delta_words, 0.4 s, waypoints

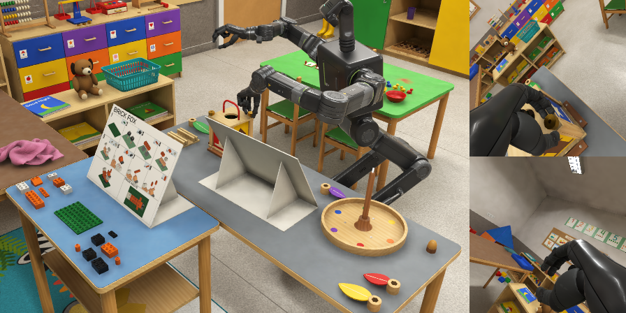R -65 741 2296, -77 64 -1, -64 -77 0, 26, tips 15 26 124, 24 67 126, 6 67 126, -10 41 66, -21 40 60. L 79 902 1899, 0 100 -1, 51 -1 -86, 28, tips 15 -26 124, 23 -68 125, 6 -69 126, -10 -40 63, -21 -39 57. Base. Camera 1812, 1 51 86, 100 -2 0

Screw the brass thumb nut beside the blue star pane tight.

R away 1 tipaway 0 open 1t500500500i500500501l499500499 L away 1 ccw 40t500500500i500500500m500500500r500500503l500500502
